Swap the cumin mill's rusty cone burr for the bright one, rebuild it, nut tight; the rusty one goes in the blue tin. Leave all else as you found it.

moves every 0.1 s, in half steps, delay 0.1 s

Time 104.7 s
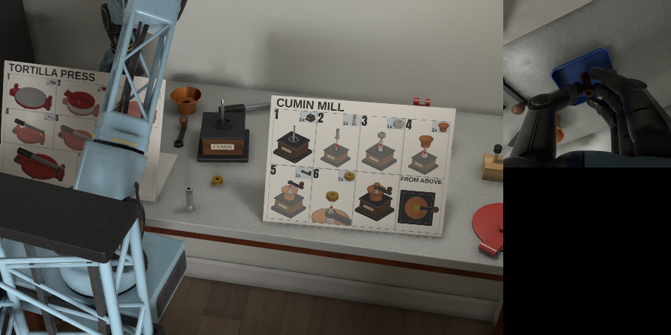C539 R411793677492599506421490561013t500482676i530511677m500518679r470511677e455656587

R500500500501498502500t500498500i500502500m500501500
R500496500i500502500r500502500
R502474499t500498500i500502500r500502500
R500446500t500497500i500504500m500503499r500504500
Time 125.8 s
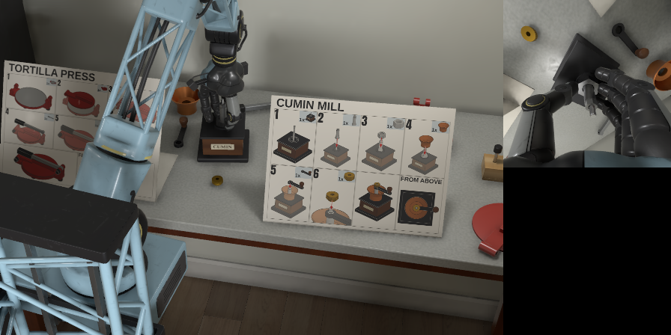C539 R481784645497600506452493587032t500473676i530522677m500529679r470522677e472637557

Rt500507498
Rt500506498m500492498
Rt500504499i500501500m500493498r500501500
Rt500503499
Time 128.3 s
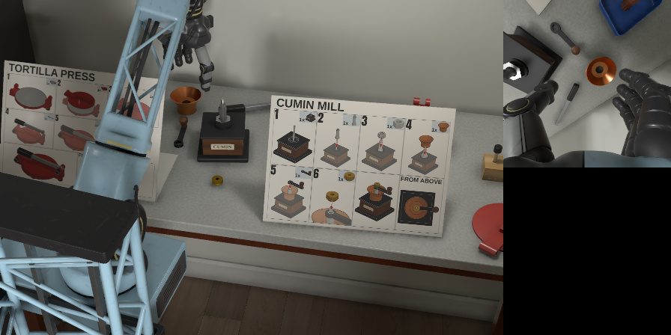C539 R458773682496600504442495581113t500432676i530566678m500568678r470566678e463649578

R477568536502496499500m500501500
R490552515
R499528504
R500512500
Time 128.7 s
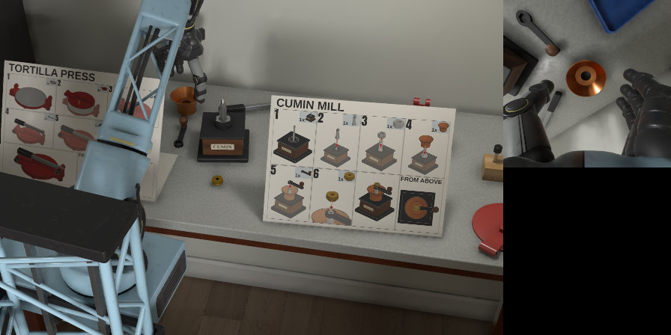C539 R452787691497600504440495579124t500426676i530572678m500573679r470572678e462660588

R500504500
hold
R502500499
hold
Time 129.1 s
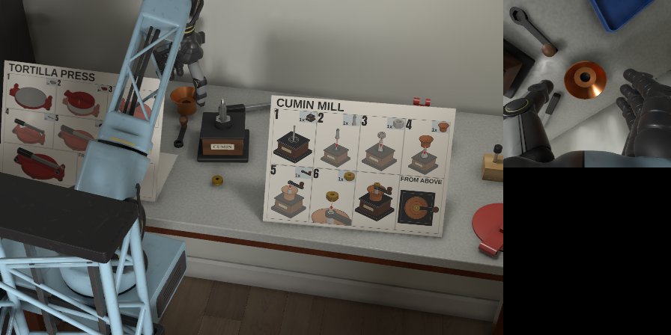C539 R452789691497600504440494579124t500426676i530572678m500573679r470572678e462660589

hold
hold
R500510500t500502500i500499500r500499500
R499520498t500505500i500496500m500496500r500496500
R501528498t500509500i500492500m500493500r500492500
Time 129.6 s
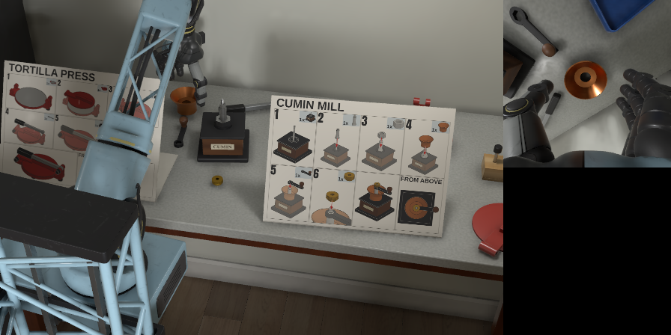C539 R453789691497600504440494579124t500426676i530572678m500573679r470572678e462661589

R502526499t500511500i500490500m500490500r500490500
R501524498i500489500m500489500r500489500
R499526498t500506500i500489500m500489500r500489500
R499526498t500505500i500489500m500489500r500488500
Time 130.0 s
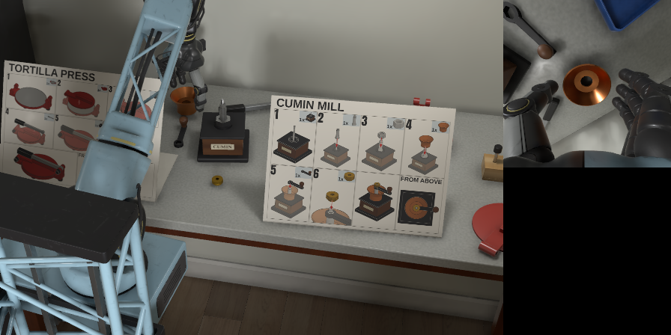C539 R453795690497600504440494580105t500436676i530562678m500563678r470562678e462663591

R500526500t500505500i500488500m500489500r500488500
R500526500t500507500i500488500m500489500r500488500
R499524498t500508500i500488500m500488500r500489500
R499514498t500509500i500488500m500488500r500489500
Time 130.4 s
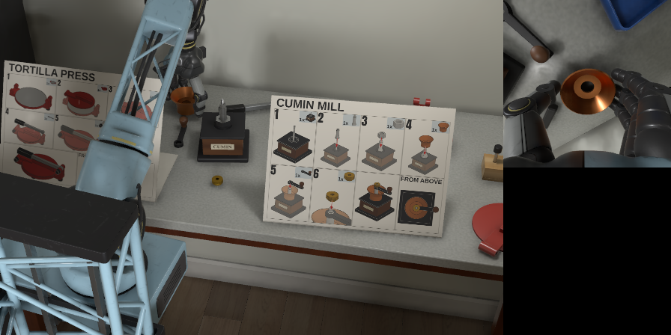C539 R453801690497600504440494579087t500440676i530548678m500550678r470548678e462666592

Rt500509500i500488500m500488500r500488500
Rt500510500i500495500m500489500r500495500
Rt500511500i500495500m500499500r500495500
Rt500512500r500497500
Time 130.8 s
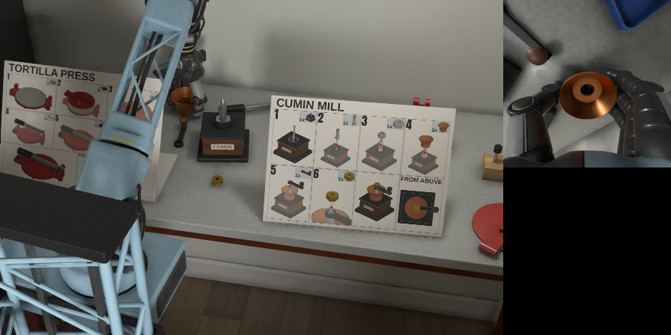C539 R453802690497600504440494579064t500450677i530535678m500537679r470536678e462666593

Rt500501499i500498499m500497499r500498499
Rt500501499i500498499m500492499r500498499
Rt500502498i500496499m500488498r500496499
Rt500506498m500491498
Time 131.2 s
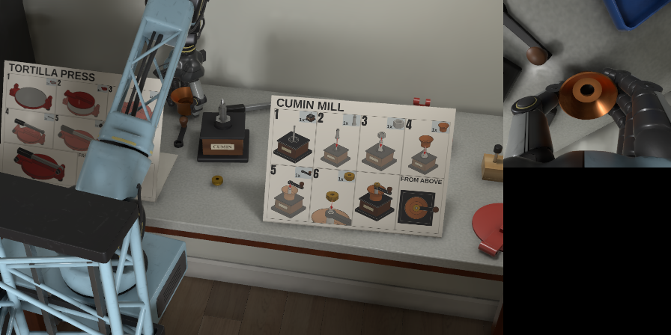C539 R453802690496600504440494579058t500456676i530533678m500537678r470533678e463666593

Rt500509499i500495500m500491499r500495500
R500494500i500496500r500496500
R502488499i500496500m500491499r500496500
R502466499t500508499i500497499m500489498r500497499
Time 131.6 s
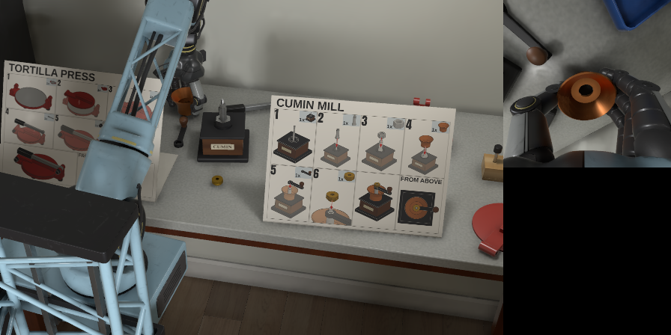C539 R453802690497600504440494579054t500458675i530528677m500535678r470528677e462666593

R501444498i500497500m500488498
R504416493500498500500r500498500e509460464
R512400482500494500500e512450453
R520396469500492500500
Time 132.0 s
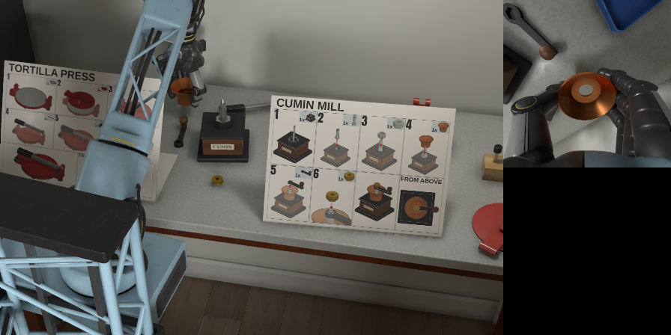C539 R453792689497600505439494579054t500458675i530525677m500535678r470526677e463661589

R525400457500490500500
R532410445500488500500
R540416437498486501500
R546428427498486501500
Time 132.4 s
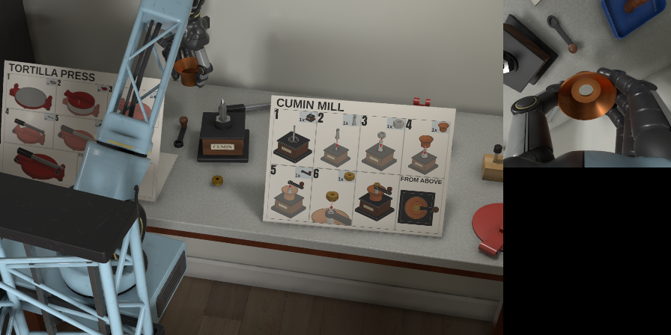C539 R458771681497600505433494574054t500458675i530525677m500535678r470525677e465648575

R547440422498486501500
R553458414498486501500
R555472409498488501500
R559488406498488501500
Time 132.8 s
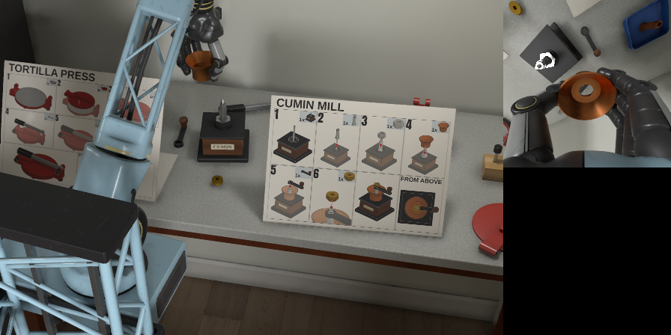C539 R467759667496600505427494568054t500458675i530525677m500535678r470525677e468636559

R554498412498490501500
R540514437498494501500
R523524464498496501500
R510522485t500508499m500488498r500498499
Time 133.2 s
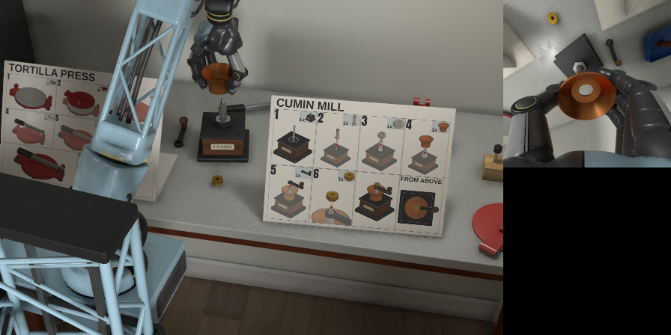C539 R479758648495600505422493562053t500458675i530525677m500535678r470525677e470630546

R504510493
hold
hold
hold
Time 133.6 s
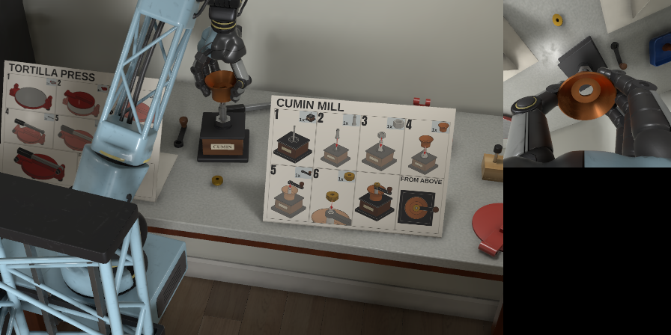C539 R480761645495600504421494561053t500458675i530525677m500535678r470524677e471630546

hold
hold
R499500502503500503500
R499500502504500505500
R500506500
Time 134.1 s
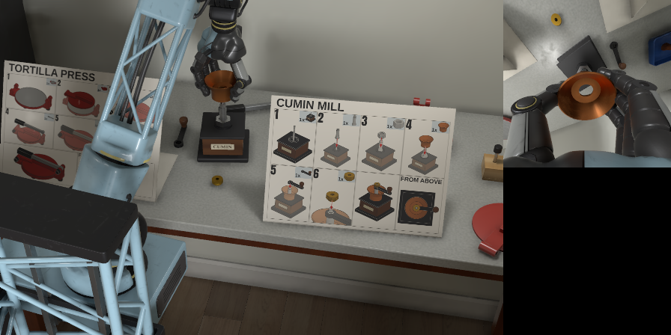C539 R480761646494600505421492561053t500458675i530525677m500535678r470524677e471630546

R498516501501500502500
R498530501
R500540500
R500546500
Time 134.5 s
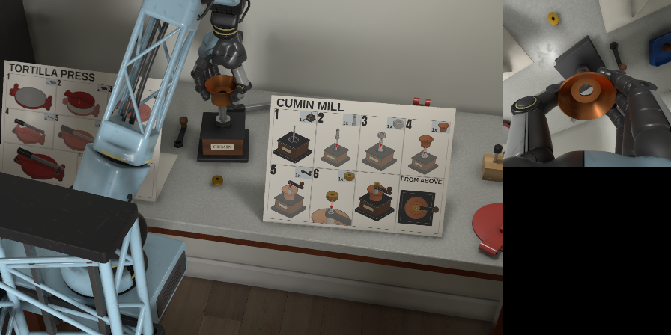C539 R480766646492600505421491561053t500458675i530525677m500535678r470524677e473632547

R500548500
R500548500
R500546500
R499540498
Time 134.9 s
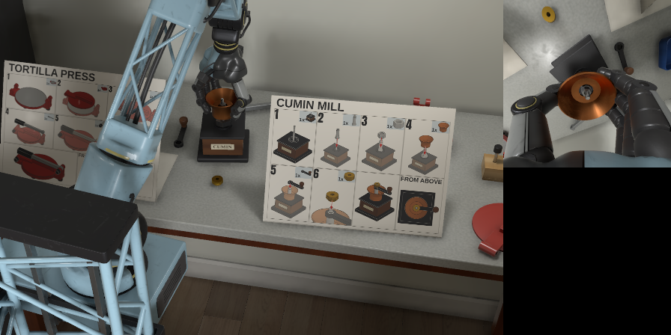C539 R480776646492600505421491561053t500458675i530525677m500535678r470524677e476635551

R499530498
R500520500
R500514500
R500512500
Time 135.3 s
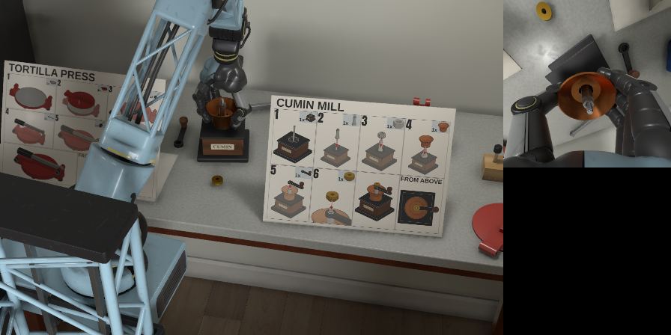C539 R480782646492600505421491561053t500458675i530525677m500535678r470524677e477638554

R500508500
hold
R500502500
hold
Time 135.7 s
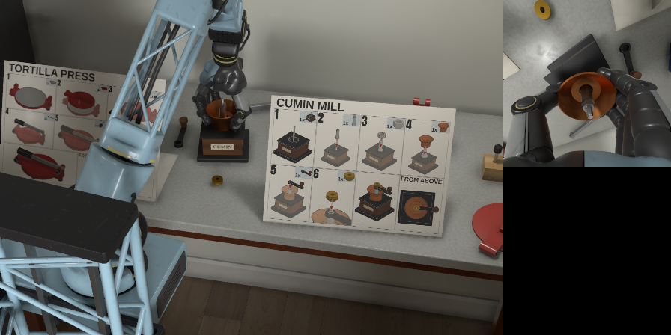C539 R480784646493600505421491561053t500458675i530525677m500535678r470524677e478639555

hold
Rt500504500m500494499
Rt500501500m500499500r500499500
Rt500499500i500501500m500501500r500501500
R502502499502498501500t500499500
R502500499t500498500i500502500m500501500r500502500
R502500499501498502500t500498500i500502500r500502500
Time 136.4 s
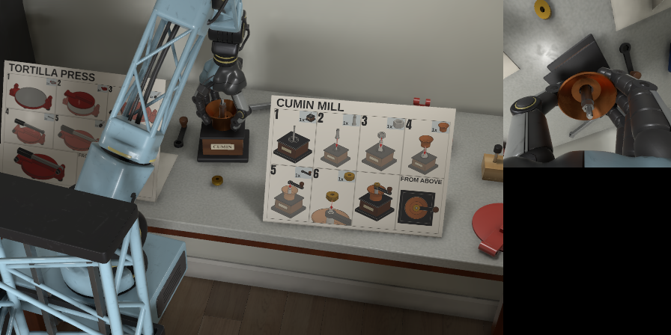C539 R480784646493600506421491560056t500457675i530525677m500537679r470525677e478639555

R500496500t500494500i500506500m500505500r500506500
R500490500t500489500i500513500m500509499r500514500
R500482500t500484500i500519500m500513499r500520501
R500478500t500481500i500520501m500512500r500520501
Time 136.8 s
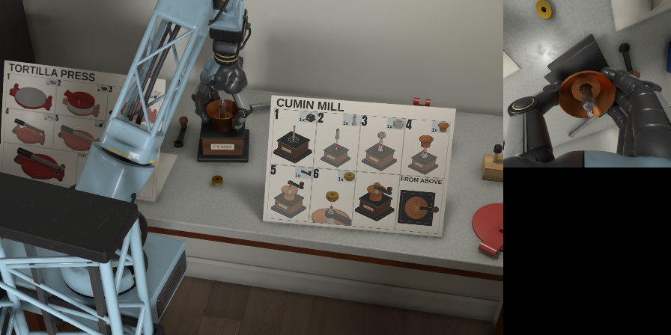C539 R480782646492600505421490560069t500451675i530534678m500543678r470534677e478639555

R500472500t500486500i500518500m500510500r500517501
R499468498t500490500i500515500m500510500r500514500
R501464498499500498500t500492500i500513500m500510500r500513500
R502460499t500494500i500510500m500509500r500510500
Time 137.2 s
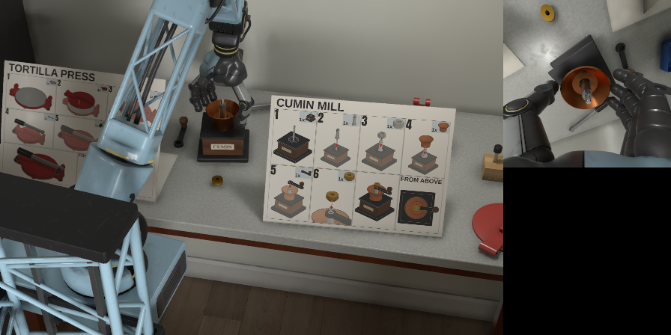C539 R480776646492600506421490560098t500435676i530555678m500556678r470555678e477636552

R502448499497502497500t500496500
R501440498t500499500
R499448498497502497500t500501500
R502464499t500502500
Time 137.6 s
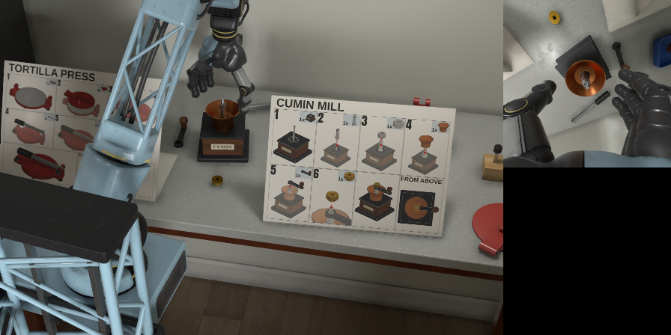C539 R480765645494600505421493561109t500431676i530563678m500563678r470563678e473632548

R501482502t500502500
R500492500t500502500
Rt500502500
hold
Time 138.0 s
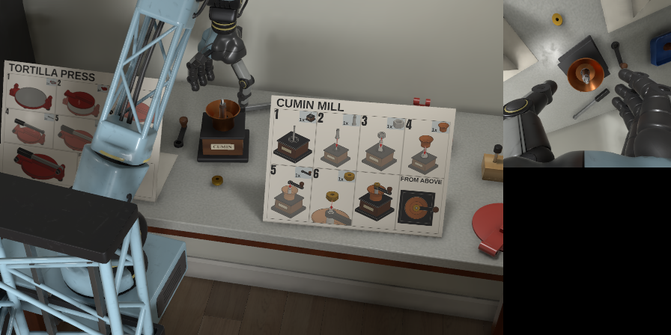C539 R480761646495600504421494561107t500433676i530563678m500563678r470563678e471631546

hold
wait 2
R490484509500508500500t500504500i500496500m500497500r500497500
R474470520500516500500t500508500i500493500m500493500r500493500
R448474538498528499500t500511500i500490500m500490500r500490500
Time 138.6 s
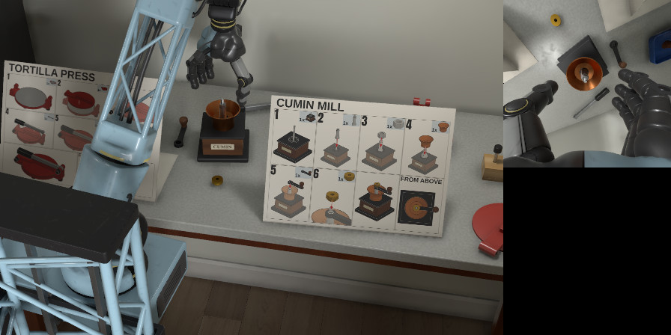C539 R479759647495600504424494564103t500435676i530561678m500562678r470562678e470630546

R430492553498542499500t500510500i500489500m500489500r500489500
R419506565498552499500t500508500i500488500m500488500r500488500e463516554
R418512563498556499500t500506500i500488500m500488500r500488500e463520558
R425530557498560499500t500506500i500489500m500489500r500489500e460526563
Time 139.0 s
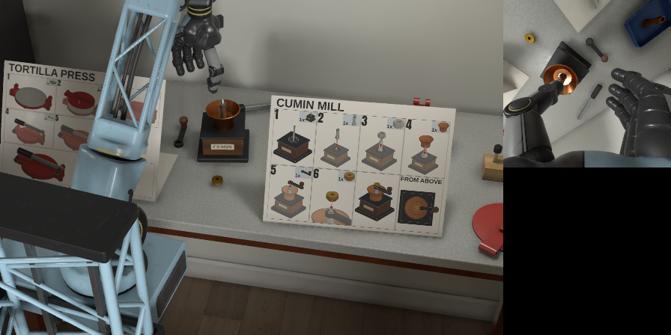C539 R464758658497600503448496585080t500445676i530548678m500549678r470549678e463632553

R437554549498562499500t500507500i500495500m500495500r500495500e461530567
R455580533498560499500t500509500i500496500m500496500r500496500e471536565
R476594517498556499500t500502500i500499500m500499500r500499500
R491600507498548501500t500504500i500496500m500496500r500496500
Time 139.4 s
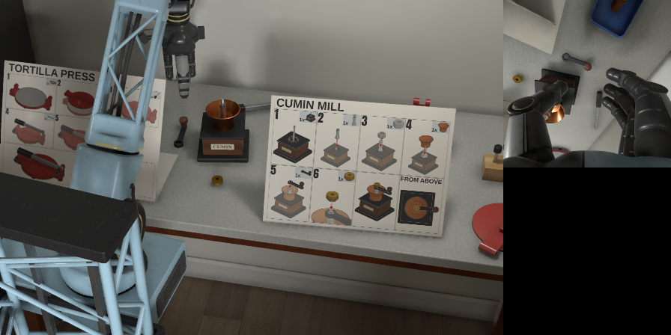C539 R453771667500600501489499599065t500453676i530541678m500541678r470541678e455638567

R499596502500540500500t500502500i500499500m500499500r500499500
R502576499500524500500t500501500
R501550498500510500500t500504500i500499500m500498500r500498500
R501526498t500501500i500501500m500501500r500501500
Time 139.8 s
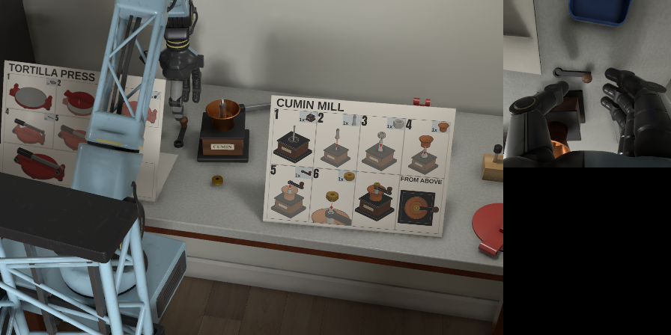C539 R452789667500600499514501599062t500455676i530539678m500539678r470539678e453646578

R501512498502502499500i500500499m500500499r500499500
Rt500502500i500501500m500501500r500501500
hold
hold
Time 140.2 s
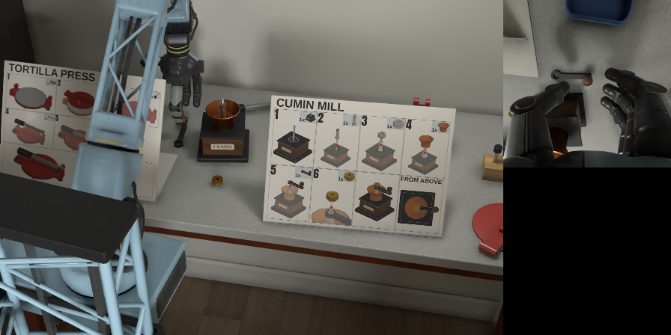C539 R452791667500600500515500599060t500456676i530539678m500539678r470539678e453647579

hold
hold
R500520500500498500500t500503500i500497500m500496500r500496500
R500540500t500507500i500493500m500493500r500493500
R501546502t500510500i500490500m500490500r500490500
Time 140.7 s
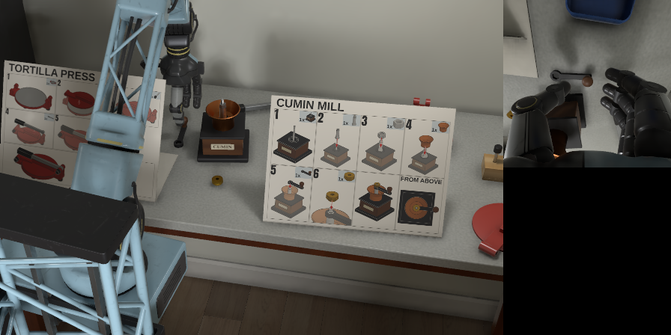C539 R452792667500600500514500599058t500458676i530540678m500539678r470539678e453648580

R500536500t500512500i500488500m500489500r500489500
R500520500t500512500i500488500m500488500r500488500
R500506500t500512500i500488500m500488500r500488500
Rt500502500i500499500m500499500r500499500
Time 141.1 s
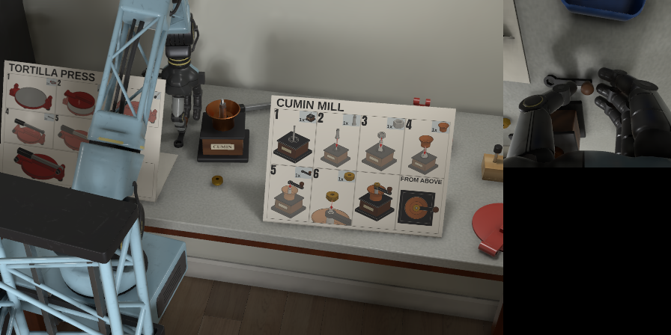C539 R452800667500600500514500599031t500471676i530525678m500525678r470525678e453651583

Rt500508498i500496499m500496499r500496499
Rt500502500i500498500m500497500r500497500
Rt500505500i500495500m500495500
Rt500501500i500500501m500499500r500499500
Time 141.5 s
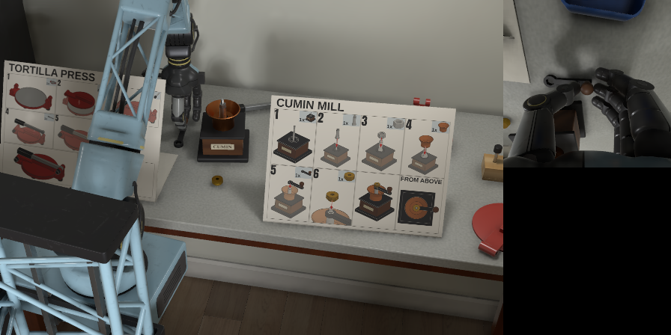C539 R452800667500600500514500599022t500476675i530521678m500521678r470520678e453651583

Rt500508497i500497498m500496498r500497498
Rt500514494i500494497m500492497r500494497
Rt500517493i500492497m500490496r500493497
R500496500i500495498m500489496
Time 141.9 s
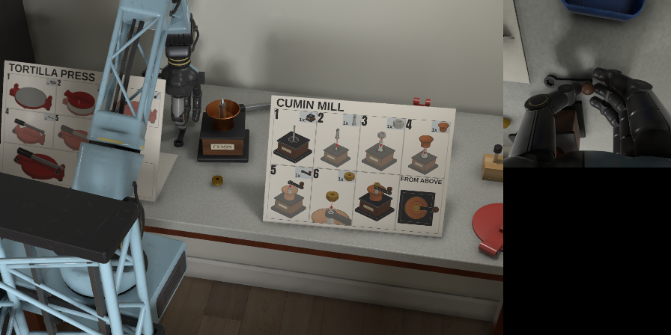C539 R452800667500600500514500599019t500480674i530516676m500522678r470516676e453651583

R500488500i500496499m500485495r500495499
R500470500t500512496m500483495
R500448500t500511496i500498500
R500422500500496500500i500498500m500482494
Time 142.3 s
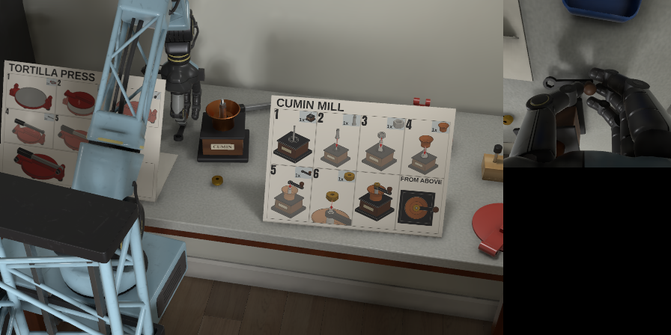C539 R452796667500600500514500599018t500483674i530512675m500524679r470510675e453650582

R499406498498490501500t500512496m500481494r500499500
R502396499498482501500
R502394499500476500500t500510496
R508394498500474500500t500508497i500501501m500485496r500501501
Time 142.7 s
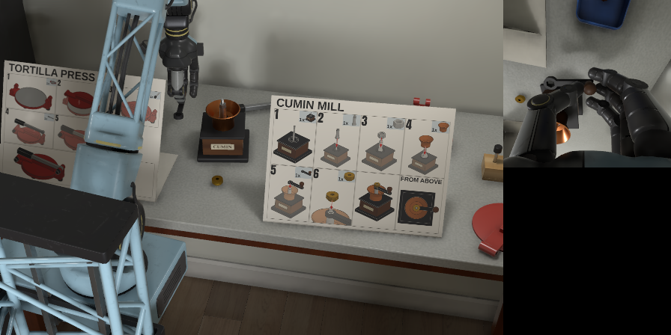C539 R452776667500600500505500600018t500483674i530510675m500525679r470509675e452642573

R519398495498472501500t500505498i500503501m500487496r500503501
R546414493498470501500t500503500i500504502m500488497r500504502
R570434490500472500500t500501500m500489497
R587462484498476501500t500501500i500503501r500503501
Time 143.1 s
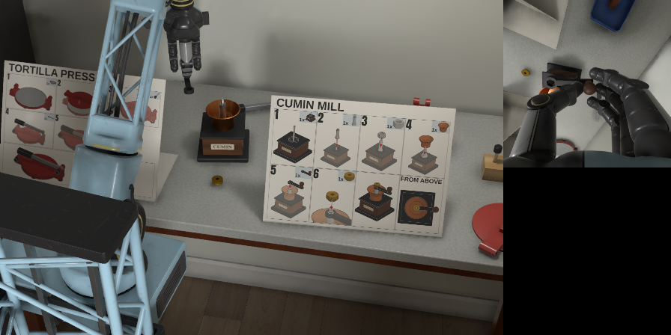C539 R458757666500600500484500599019t500482675i530513676m500524679r470512676e454635564

R589486483498480501500t500501500i500503501m500491498r500503501
R566514490500486500500t500501499m500493498
R534530495500492500500i500502501r500502501e526510505
R510524497t500502499i500502501r500502501
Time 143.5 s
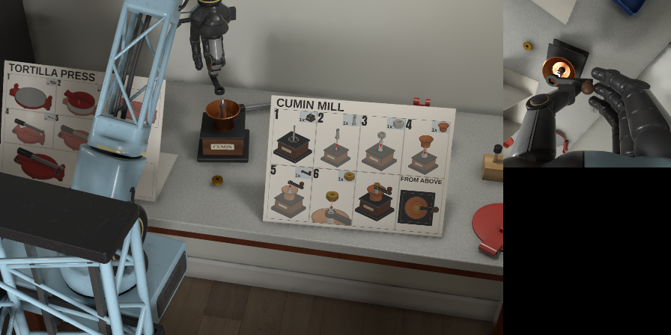C539 R474755664499600500471500596020t500478676i530516677m500521679r470515677e461635560

R504512499m500495499
Rt500505498i500500499m500494498r500500499
Rt500506498i500499499r500499499
hold
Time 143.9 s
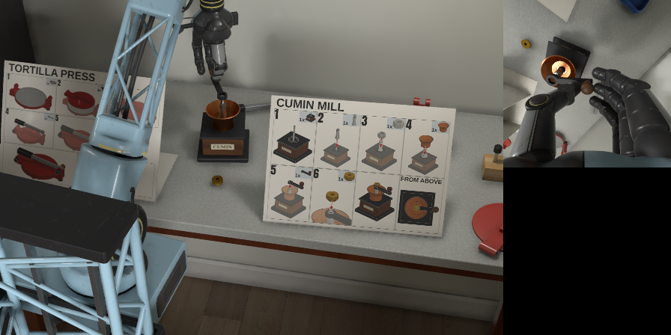C539 R475758663500600500470500596020t500478676i530517678m500521679r470516678e463636561

Rt500508498i500498500m500492498r500498500
Rt500511496i500497499m500490497r500497499
hold
Rt500508497i500499500m500491497r500499500
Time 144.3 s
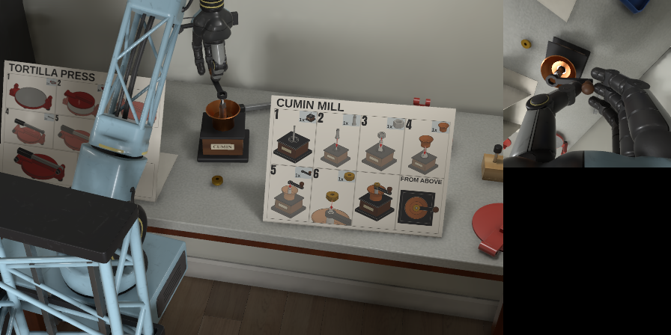C539 R475758663500600500471500596019t500480676i530514677m500522679r470514677e463636561

Rt500505499i500501501m500492498r500501501
Rt500504499i500502501m500493498r500502501
R501498498504500501500t500503499
R503498495509500502500t500502499i500502500r500502500
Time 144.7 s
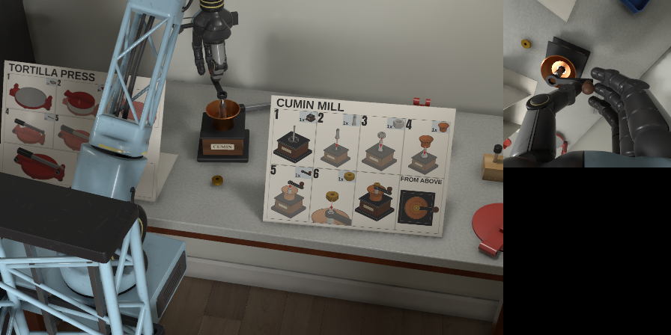C539 R475758663500600500471500596020t500479676i530515677m500522679r470514677e463636561

R504498491511500501500m500494498
R504498491511500501500t500502499
R503496495507500502500t500503499
R501500498t500506498i500499500m500493498r500499500
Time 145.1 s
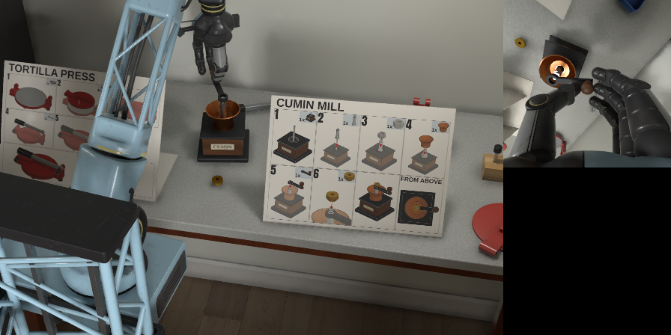C539 R475758662499600508471492595020t500478676i530516677m500521679r470516677e463633557

R500508500502500501500t500509497i500498500m500492498r500497500
R500516500t500510496i500497499m500491497
R501516496502500501500t500509497
R503516495t500506498i500499500m500492498r500501500
